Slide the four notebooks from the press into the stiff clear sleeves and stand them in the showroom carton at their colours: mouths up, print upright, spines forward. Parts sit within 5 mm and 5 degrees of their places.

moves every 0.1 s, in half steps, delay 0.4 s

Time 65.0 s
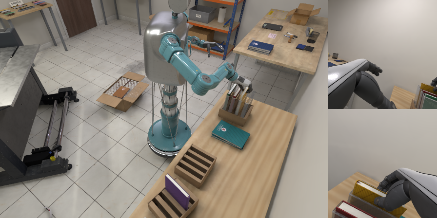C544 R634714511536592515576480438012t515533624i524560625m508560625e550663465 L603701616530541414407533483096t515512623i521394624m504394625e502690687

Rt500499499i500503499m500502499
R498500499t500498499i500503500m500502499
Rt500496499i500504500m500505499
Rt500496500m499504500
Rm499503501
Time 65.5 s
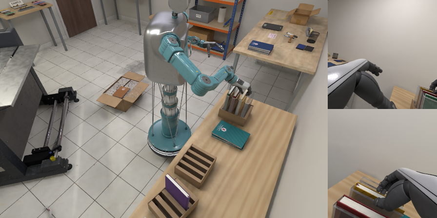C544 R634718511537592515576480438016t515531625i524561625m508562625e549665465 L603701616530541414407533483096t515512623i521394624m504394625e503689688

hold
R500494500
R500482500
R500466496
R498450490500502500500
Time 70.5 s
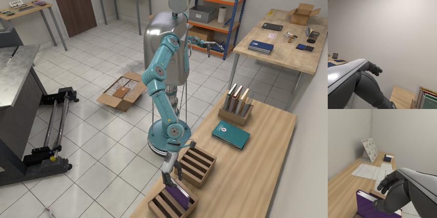C544 R511711354535586463427500432025t515526624i524566625m507567625e487637448 L603701616530541414407533483096t515512623i521394624m504394625e502690687

R501532498
R503540499500502500500
R503534499
R500522500t501503500i500499500m500497500
R498510499t501505500i500497500m500495500
R500506500m500495500
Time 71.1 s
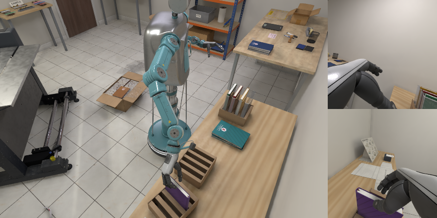C544 R511715354535586463427500432025t515526624i524566625m507567625e490639448 L603701616530541414407533483096t515512623i521394624m504394625e502690687

Rt500504501i500497501m500494500
Rt500503501i500496501m500494500
Rt500501500i500496500m500497500
Rt500499499i500494499m500500499
Ri500493499
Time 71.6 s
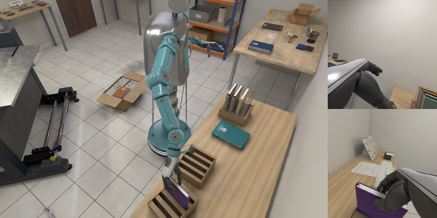C544 R511721354534586462426500433018t515530624i524564625m507563625e493642447 L603701616530541414407533483096t515512623i521394624m504394625e502690687

Rt500508498i499498499m499496498
Rt501519495i499495498m499492497
R500498500t503528491i498492497m499488496
R500496500t503527490i498488496m499487495
R500492500
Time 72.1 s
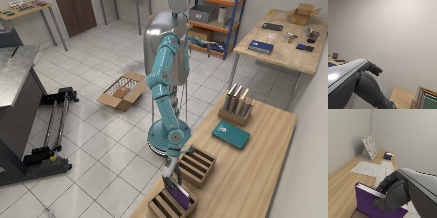C544 R512721354534586462426500433015t515529625i524559625m507560625e493642447 L603701616530541414407533483096t515512623i521394624m504394625e502690687

R500484500m499486493
R500464500
R499442502
R499418502
R499402502e451466514
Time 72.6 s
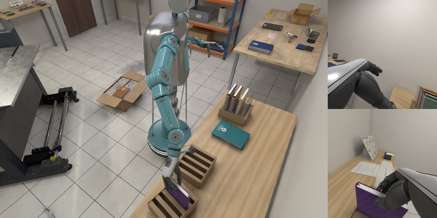C544 R512720354534586463426500433011t515533624i524559626m506559626e493642447 L603701616530541414407533483096t515512623i521394624m504394625e502690687

R510404508500496500500
R524420521500492500500
R546440536499484502500
R565460553498478504500
R580474563498472504500
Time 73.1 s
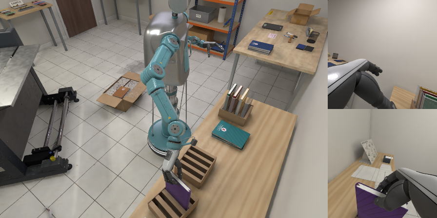C544 R512704354534586462426500433011t515533624i524559626m507559625e485635449 L603701616530541414407533483096t515512623i521394624m504394625e502690687

R585480567498470504500
R586480570498470504500
R585480572500470504500
R584480574500470504500
R582480573498470504500
